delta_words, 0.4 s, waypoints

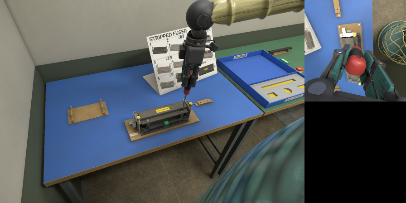R 149 430 574, 0 100 0, -4 0 -100, 31. Base. Camera 671, 2 69 72, 100 -3 0

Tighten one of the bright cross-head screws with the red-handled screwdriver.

R left 2 near 1 tipaway 1 ccw 47 close 9 B500500500
